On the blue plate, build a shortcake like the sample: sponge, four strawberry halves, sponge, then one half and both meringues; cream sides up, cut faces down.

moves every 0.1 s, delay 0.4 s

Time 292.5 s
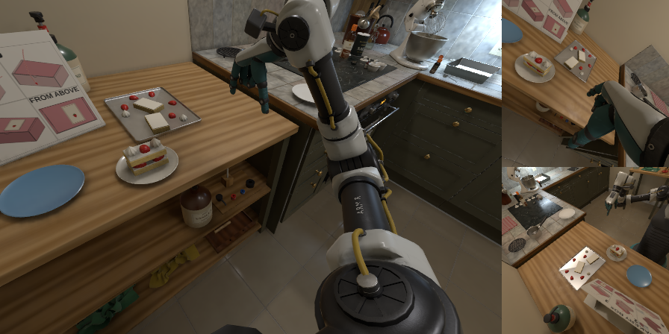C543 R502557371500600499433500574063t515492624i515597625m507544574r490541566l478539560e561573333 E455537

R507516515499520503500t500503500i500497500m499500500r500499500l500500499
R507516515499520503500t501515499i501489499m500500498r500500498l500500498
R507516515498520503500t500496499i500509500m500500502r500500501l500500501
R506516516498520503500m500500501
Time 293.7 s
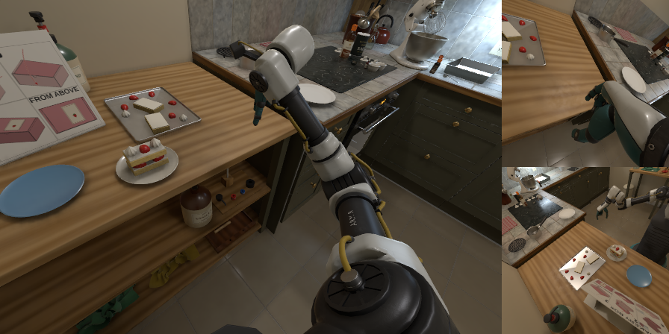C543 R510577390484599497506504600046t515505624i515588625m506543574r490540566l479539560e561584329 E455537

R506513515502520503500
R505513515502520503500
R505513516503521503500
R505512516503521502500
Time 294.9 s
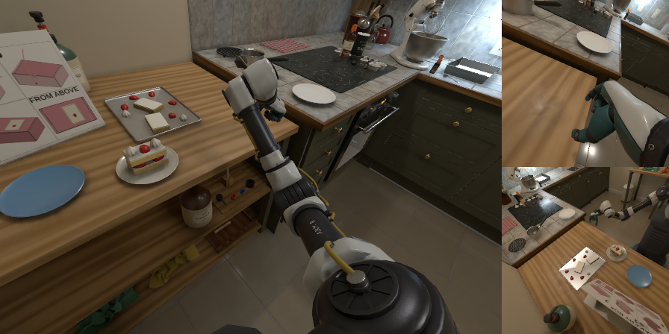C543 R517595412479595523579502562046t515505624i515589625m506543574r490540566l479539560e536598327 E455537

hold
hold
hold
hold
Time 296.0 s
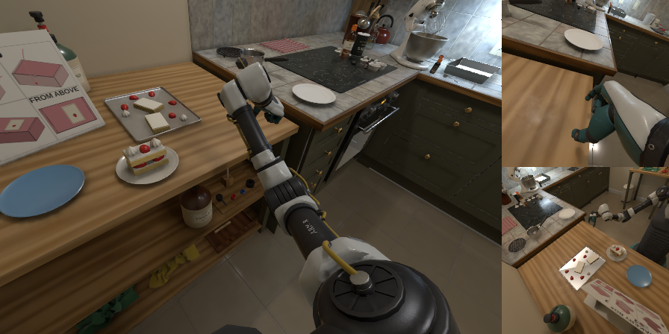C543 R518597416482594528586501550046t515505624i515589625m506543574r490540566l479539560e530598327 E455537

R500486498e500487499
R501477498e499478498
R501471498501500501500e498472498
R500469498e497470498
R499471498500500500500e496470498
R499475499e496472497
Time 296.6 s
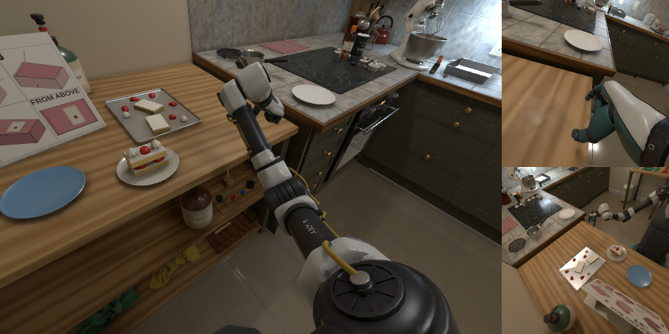C543 R517597416482594528586501550046t515505624i515589625m506543574r490540566l479539560e529597328 E455537

R500478499e498474497
R500478499e499474497
R500477498e499474497
R499476498e498474497
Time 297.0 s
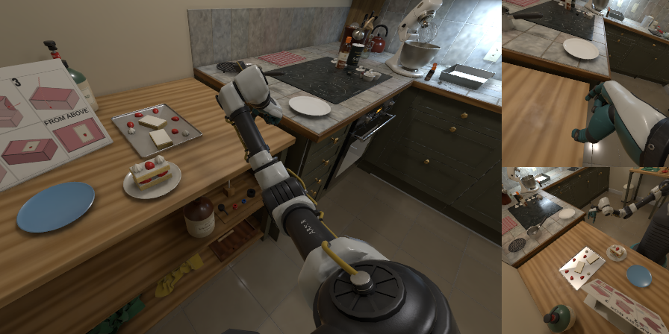C541 R513595419482594529586501551046t515505624i515589625m506543574r490540566l479539560e524596331 E455537

R499481498e499476497
R500489499e501482496
hold
hold
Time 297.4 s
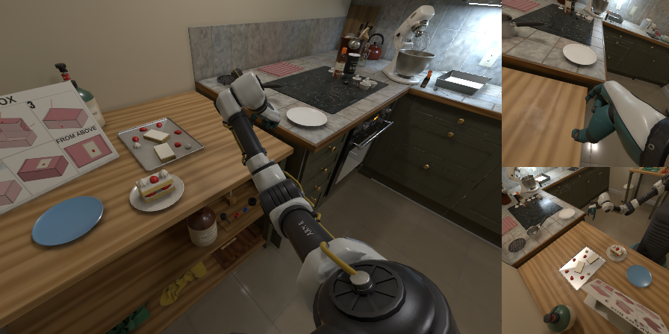C540 R510597422482594529586501551046t515505624i515589625m506543574r490540566l479539560e521596332 E455537

R500499499500500500500
hold
hold
hold
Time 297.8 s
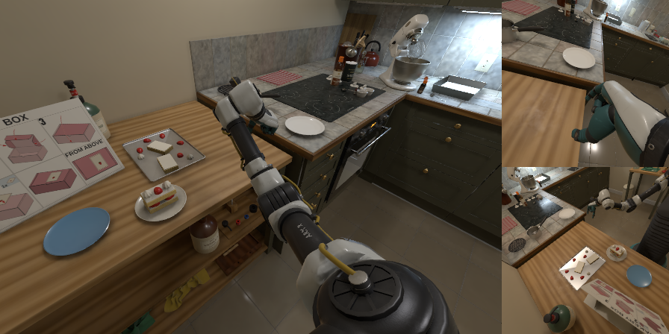C539 R508600424482594528586501551046t515505624i515589625m506543574r490540566l479539560e519597333 E455537

R500496498 B503501508
B510504523
B516507539
B522510553
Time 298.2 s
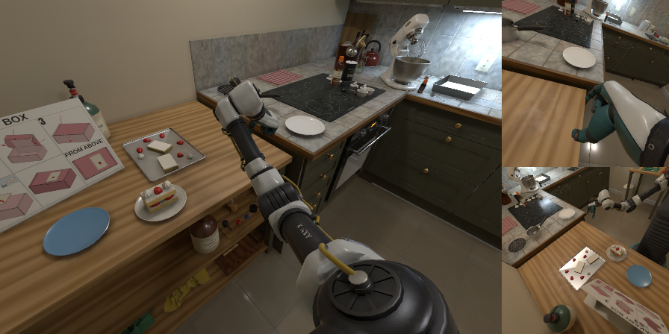C539 R508600424482594528586501551046t515505624i515589625m506543574r490540566l479539560e519597332 E455537

B526512563
B527513566
B526513565
B524511558
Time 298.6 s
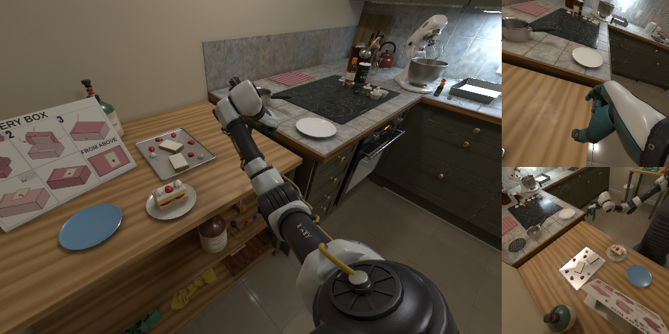C539 R508600424481594529586502551046t515505624i515589625m506543574r490540566l479539560e517597333 E455537

B520509549
R503498498500500500500 B513506533
B506503515
R503497497
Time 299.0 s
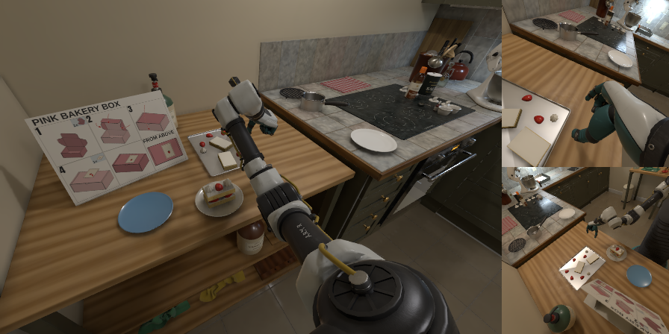C539 R508600424482594528586501551046t515505624i515589625m506543574r490540566l479539560e519597332 E455537

hold
hold
hold
hold
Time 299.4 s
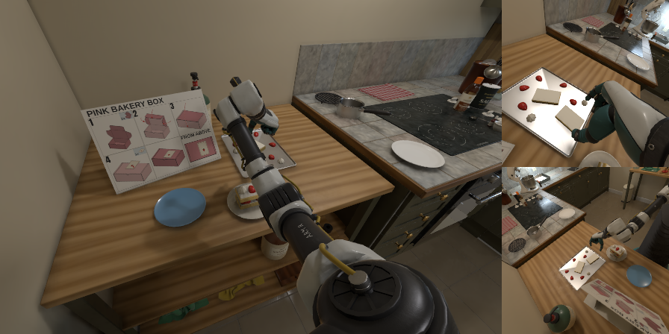C539 R510600424483594528586501551046t515505624i515589625m506543574r490540566l479539560e521597332 E455537

hold
hold
hold
R501507495501503500500
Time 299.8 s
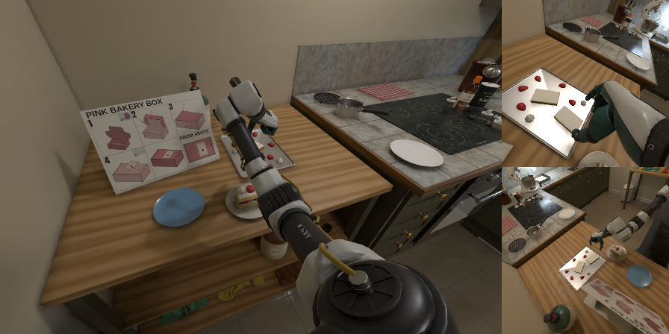C539 R508600424482594528586501551046t515505624i515589625m506543574r490540566l479539560e518597333 E455537

R501517492503506500500
R501527489504509499500
R501531488505512499500
R501534486505513499500
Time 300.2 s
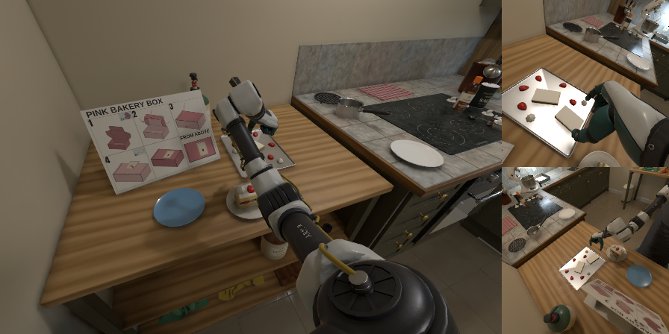C539 R508600424482594528586501551046t515505624i515589625m506543574r490540566l479539560e519597332 E455537

R502534487505512498500
R502529489503510498500
R501522491502508499500
R500512494502505499500
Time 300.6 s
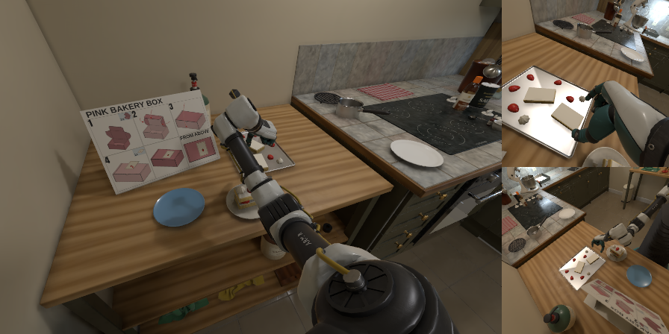C539 R509610421487593534591498540046t515505624i515589625m506543574r490540566l479539560e520604328 E455537

hold
R500499498
hold
hold
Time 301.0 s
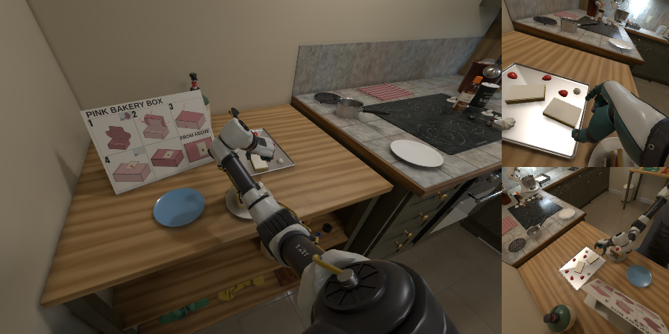C539 R510622418494591540596495526046t515505624i515589625m506543574r490540566l479539560e519610323 E455537

R499505508500499500500
R499513518
R500519527
R501521530
R502521525500501501500
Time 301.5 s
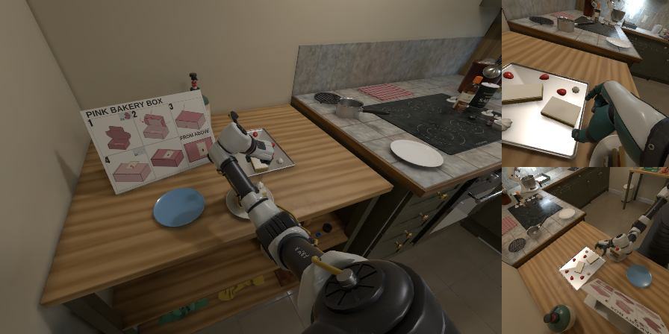C539 R510624417495591541597494525046t515505624i515589625m506543574r490540566l479539560e519611322 E455537

R502520516
R501517508
R501514502
R500510500
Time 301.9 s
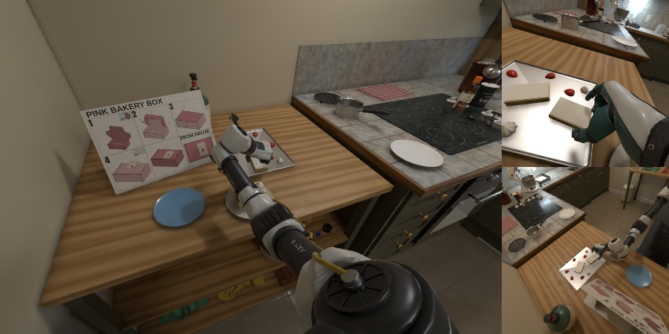C539 R510631427495591541597494525046t515505624i515589625m506543574r490540566l479539560e514606326 E455537

R501508499
R500505498
hold
hold
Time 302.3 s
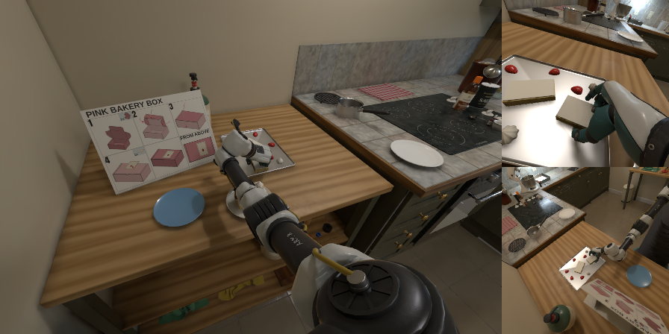C539 R510640432495591541597495525046t515505624i515589625m506543574r490540566l479539560e511601328 E455537

R500501499t498508501i500494500
R500498499t498512500i500488500
Rt499507500i500493500
R501498498t499503500i501500500m500500499r500500499l500500499
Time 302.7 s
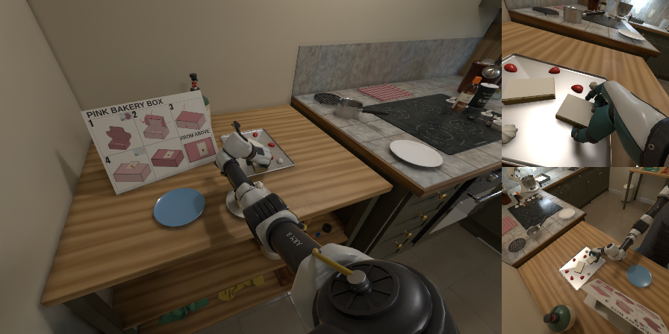C539 R510641433494591541597495525046t516506624i515589625m506543574r490540566l479539560e511601329 E455537

Rt500503500i501500500m500500498r500500498
Ri500499500l500500498
hold
R501497498m500500499r500500499
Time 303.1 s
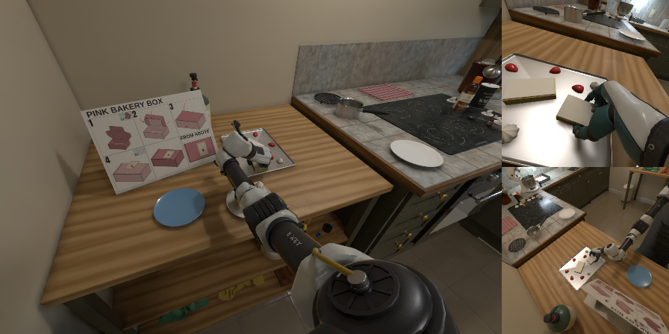C539 R510640432494591541597495525034t515512624i515580625m506543574r490540566l479539560e511601328 E455537

Ri500498500
Rt499502500
hold
Rt499503500i500498500
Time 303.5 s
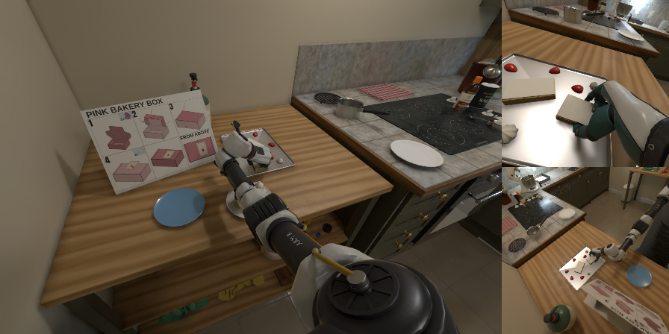C539 R510640432495591541597495525033t516514624i515581625m506544572r490540564l478539558e511601328 E455537

hold
hold
Ri500498500
Rt500502500
hold
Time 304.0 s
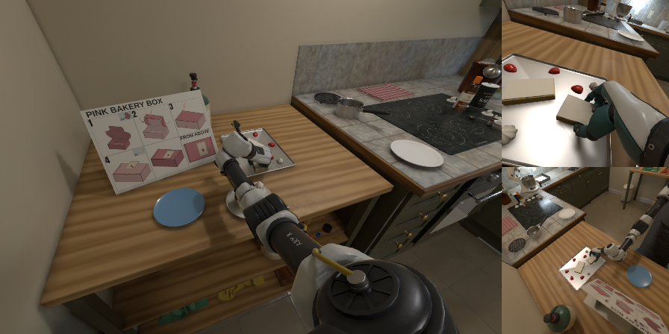C539 R511640432495591541597495525031t515515624i515579625m506544572r490540564l478539558e511601328 E455537

Rt500503500i500498500
hold
hold
Rt500503500i500498500
R500497498
Ri500498500
Ri500497500
Rt500502500
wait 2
Rt500502500
R500497498m500500501r500500501
R500492498l501500501
R500486498t500502499
R499480498
R495476496500498500500
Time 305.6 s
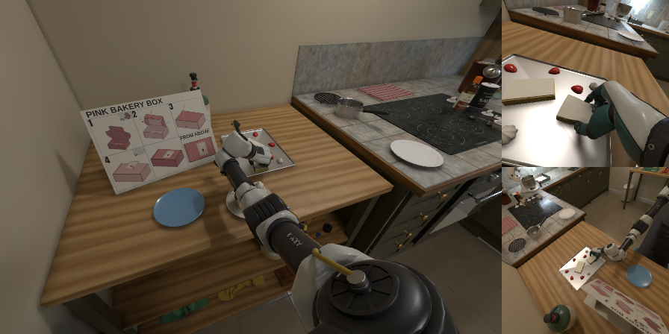C539 R511640432495591541597495525026t515519625i515576626m506544572r490540564l478539558e511601328 E455537

R486474490500495499500m500500501
R475475483500491498500
R464480476500486498500
R458485472500483498500
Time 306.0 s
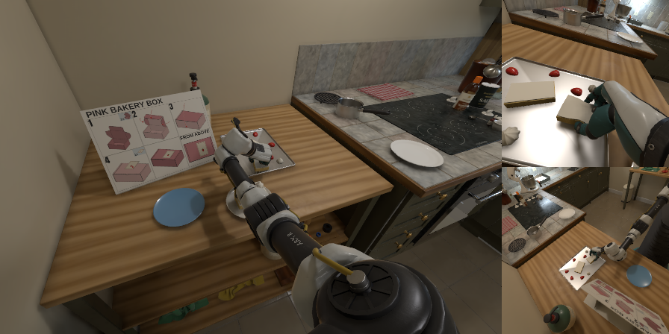C539 R510636432495591541597495525025t515519624i515576626m506543572r490540565l479539558e511601328 E455537

R456490469500481499500
R455493468500481499500
R455494466500481499500
R457494466501481499500
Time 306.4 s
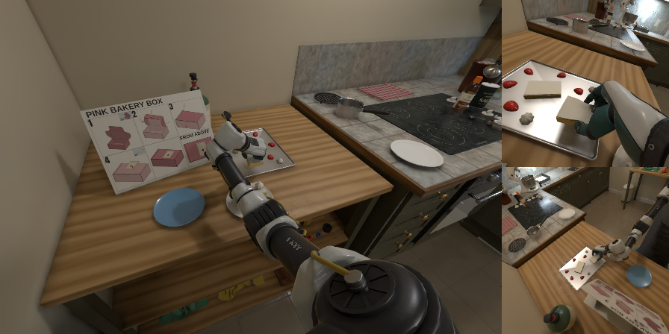C539 R501627426491591540593493536025t515520624i515576626m506543573r490540565l479539558e510605325 E455537

R458494465501480500500
R460495465500480500500
R461494464500481500500
R463494463500481500500
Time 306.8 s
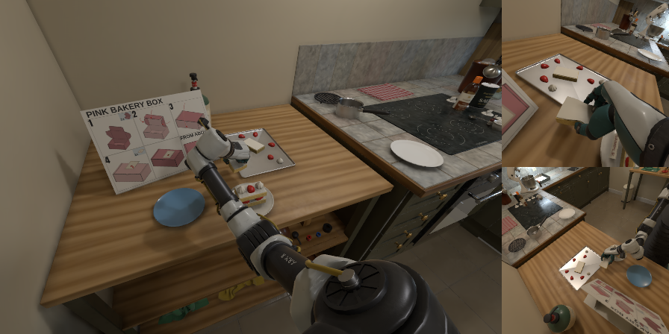C539 R483625414483591537581491559025t515520624i515576626m506543573r490540565l479539558e507614316 E455537

R465493461499480501500
R468492462499481501500
R472492462499481502500
R476492463498483502500
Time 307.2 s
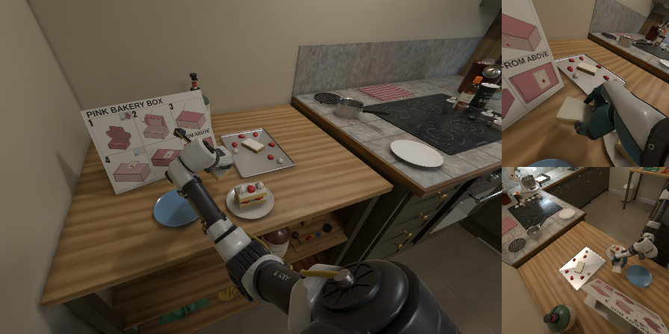C539 R466623400474591532562490578025t515520624i515576626m506543573r490540565l479539558e501620305 E455537

R482493467498485502500
R487494474498489501500
R493496485499494501500
hold
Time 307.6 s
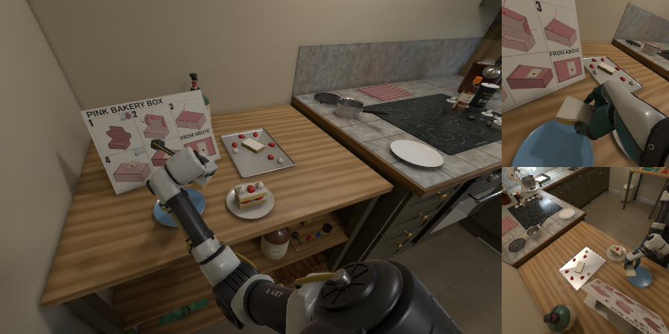C539 R453621385466591523539491592025t515520624i515576626m506543573r490540565l479539558e496623295 E455537

hold
hold
hold
B500499501
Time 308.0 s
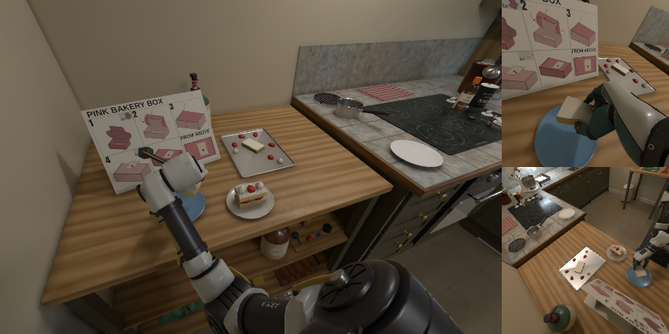C539 R447619375461591515524494597025t515520624i515576626m506543573r490540565l479539558e493625288 E455537

B498496504
B496491508
B493487512
B491482517
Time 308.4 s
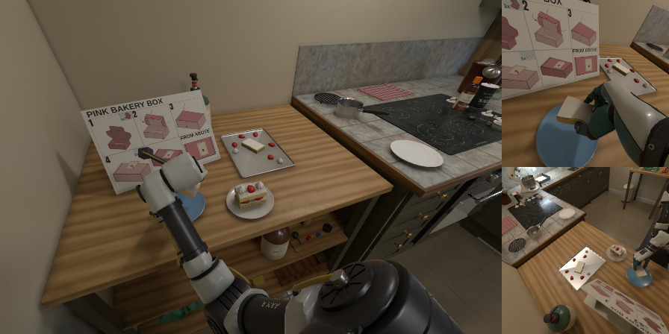C539 R447619375461591515524494597025t515520624i515576626m506543573r490540565l479539558e493625288 E455537

B489478521
R501498499 B488474524
B486470528
B484466531
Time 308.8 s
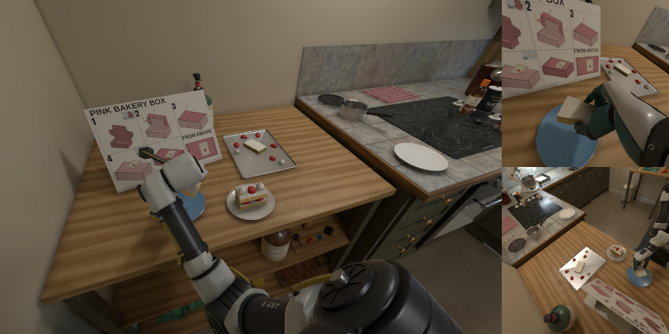C539 R448619375461591515524494597025t515520624i515576626m506543573r490540565l479539558e493625288 E455537

B483463534
B482461537
B481458539
B480456541
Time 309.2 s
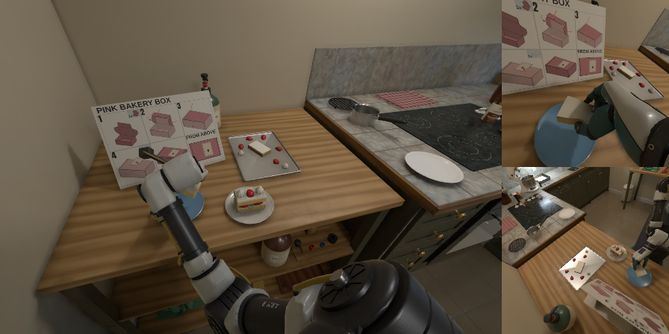C539 R447619375461591515524494597025t515520624i515576626m506543573r490540565l479539558e493625288 E455537

B479455541
B479454542
B479453544
B479453544
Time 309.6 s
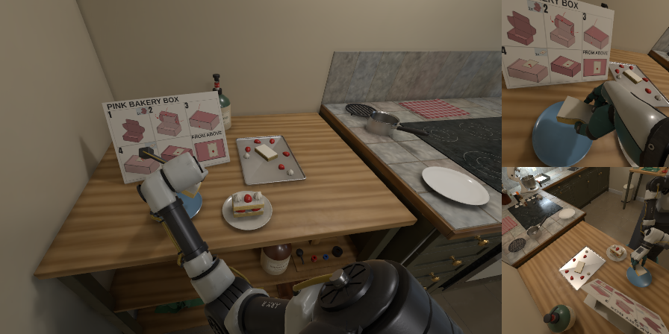C539 R447619375461591515524494597025t515520624i515576626m506543573r490540565l479539558e492625288 E455537

B478453543
B479455542
B480456541
B481458539
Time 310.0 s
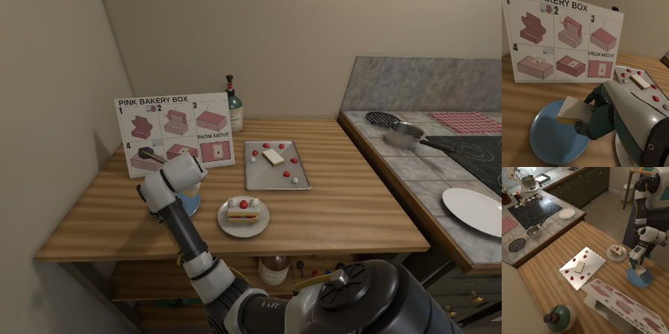C539 R447619375461591515524494597025t515520624i515576626m506543573r490540565l479539558e492625288 E455537

B481459537
B483462535
B485466532
B486470528
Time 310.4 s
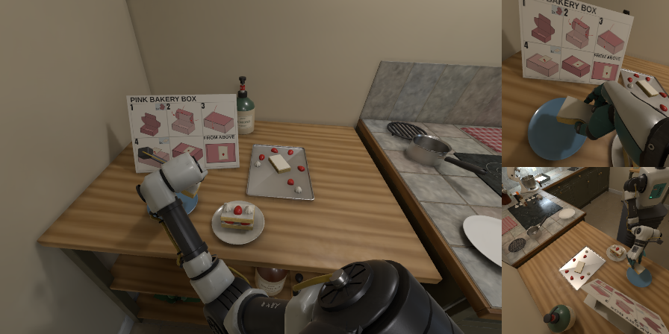C539 R447619375461591515524494597025t515520624i515576626m506543573r490540565l479539558e491625288 E455537

B487473525
B489477522
B491482517
B493485513
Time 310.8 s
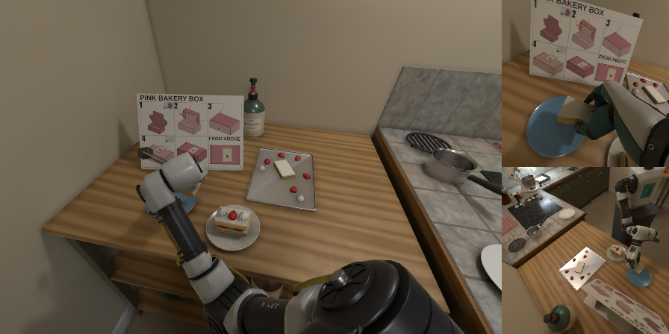C539 R447619374461591515524494597025t515520624i515576626m506543573r490540565l479539558e491625288 E455537

B495490509
B497495505
hold
hold
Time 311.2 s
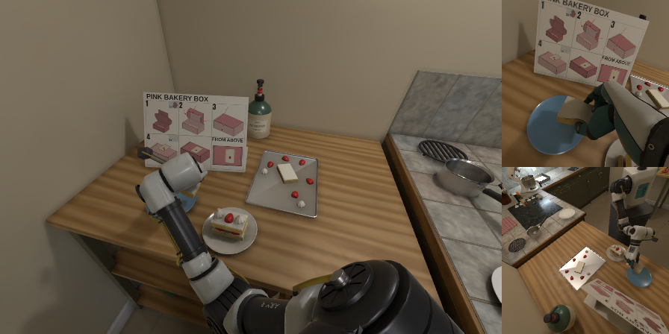C539 R447619374461591515524494597025t515520624i515576626m506543573r490540565l479539558e492625288 E455537

hold
hold
hold
hold
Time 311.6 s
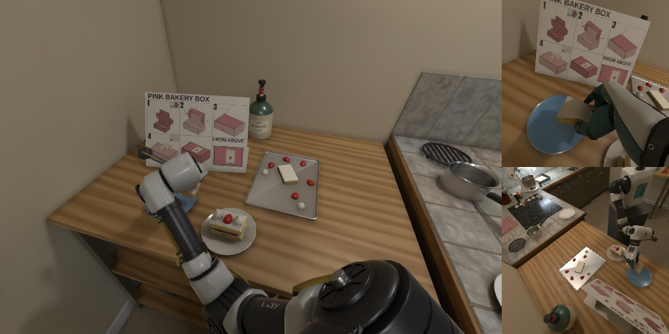C539 R447619374461591515524494597025t515520624i515576626m506543573r490540565l479539558e492625288 E455537

hold
hold
hold
hold
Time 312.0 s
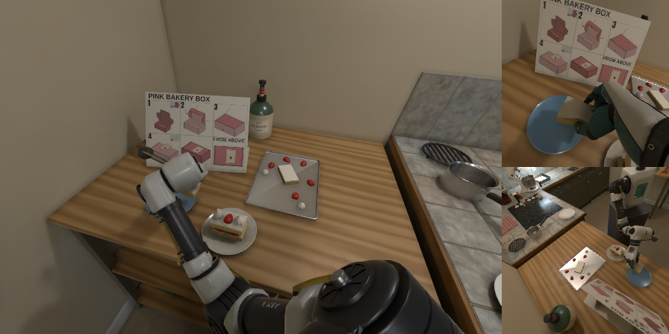C539 R447619375461591515524495597025t515520624i515576626m506543573r490540565l479539558e493625288 E455537

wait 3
R491507502501499500500
R481516505501498500500
R472523507
R469524507
R474524506500500500500
R483522504500501500500
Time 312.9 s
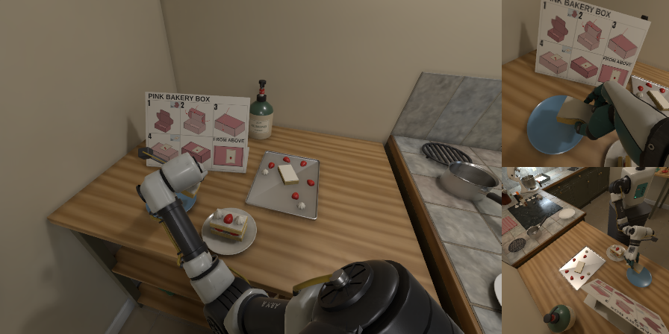C539 R446620375461591515524494597025t515520624i515576626m506543573r490540565l479539558e493625288 E455537

R492518501
R497515499
R499511498500500500500
R500508499
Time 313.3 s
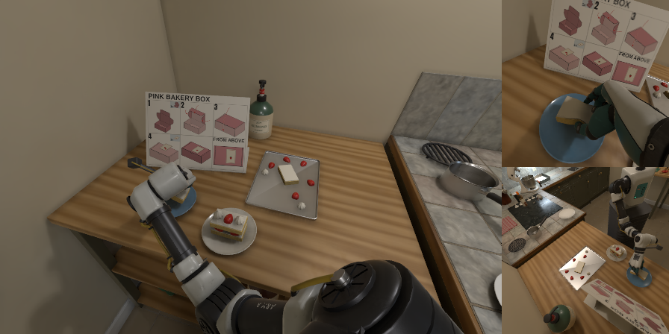C539 R435630378461591514522494597025t515520624i515576626m506543573r490540565l479539558e489623287 E455537

R500503499
R500500499
hold
hold
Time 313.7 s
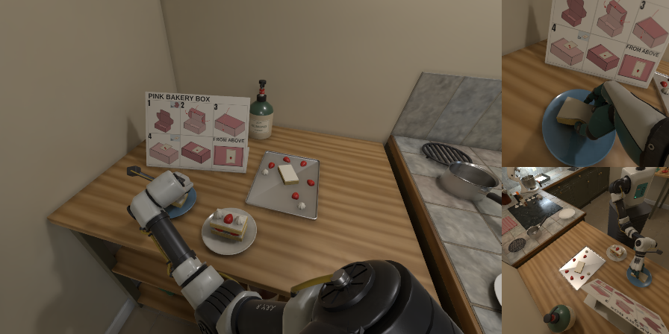C539 R433637379461591514523494597025t515520624i515576626m506543573r490540565l479539558e489624286 E455537

Rt500500501i500499500
Rt500495501i500504500r500500501l500500501
Rt500489500i500510500m500500501
Rt500488500i500511500
hold
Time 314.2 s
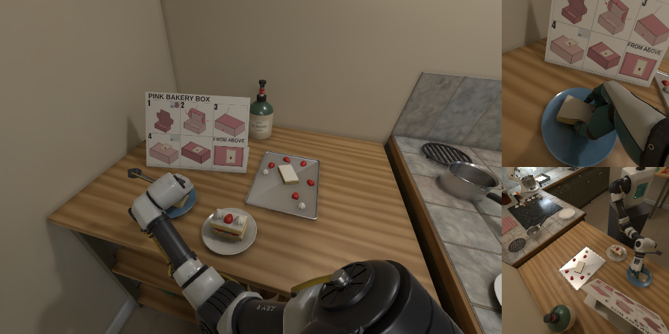C539 R433639379461591514523494597025t515520624i515576626m506543573r490540565l479539558e490624286 E455537

hold
hold
hold
hold
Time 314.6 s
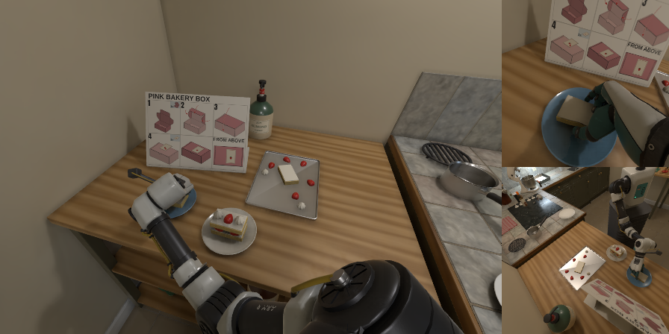C539 R433639379461591514523494597041t515508625i515586626m506543574r490540566l479539559e490624286 E455537

hold
R500496499
R500492499
R500487499
R500484498
R500480498
R500476498
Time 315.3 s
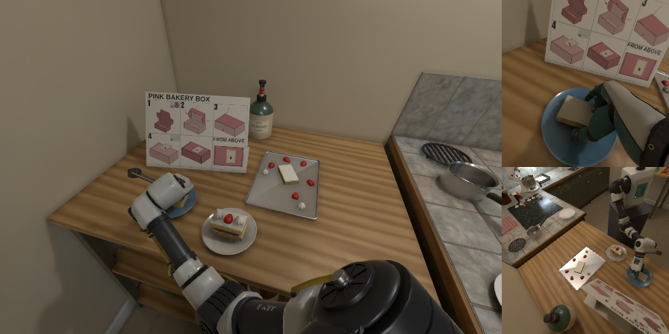C539 R433638379461591514523494597045t515506625i515587626m506543574r490540566l479539559e490624286 E455537

R500472499
R500472499
R500477499
R500487499
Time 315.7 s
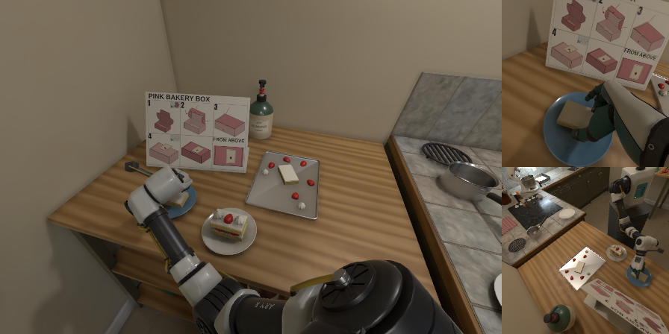C539 R433632379461591514523494597045t515506625i515587626m506543574r490540566l479539559e488623287 E455537

hold
hold
hold
Rt500499500i500503500
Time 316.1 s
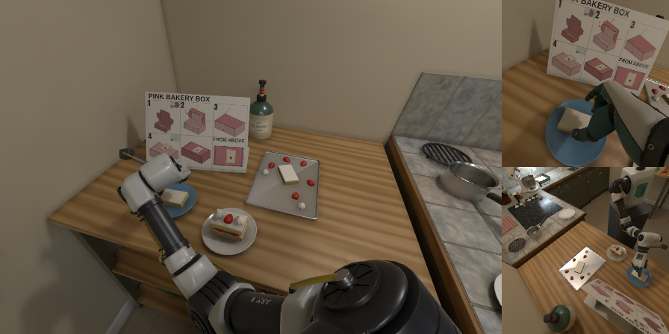C539 R433623379461591514523494597045t515506625i515587626m506543574r490540566l479539559e485620289 E455537

Rt500493500i500509500
Rt500487499i500514499
Rt500485498i500514498
Rt500489498
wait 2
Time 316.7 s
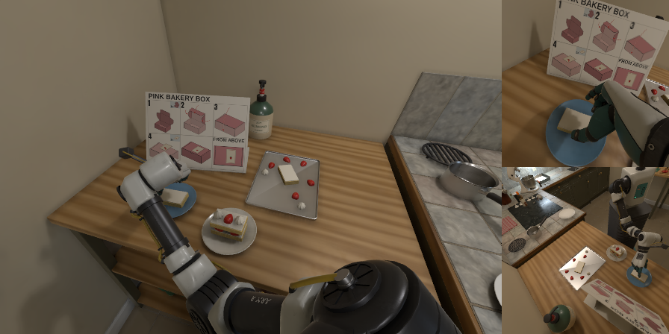C539 R433622379461591514523494597052t515502625i515594626m506543574r490540566l479539559e485620290 E455537

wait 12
R508495506498501499500t500512502i500494502
R517492515496502499500t500516500i500489502
R527488524494504498500t500516497i500488501
R533488528492504497500t500511491i500489497
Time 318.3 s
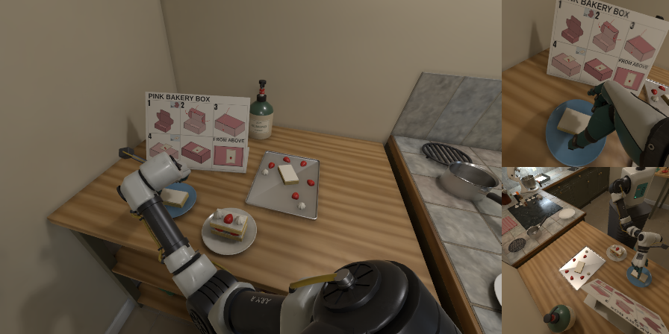C539 R433622379461591514523494597071t515488623i515605624m506543574r490540566l479539559e485620290 E455537

R538486531491505497500t501512484i500491491
R542486532491506496500t501510486i501488482
R544486532491506495500t500511491i501490485
R544487531491506495500t500503497i502490492
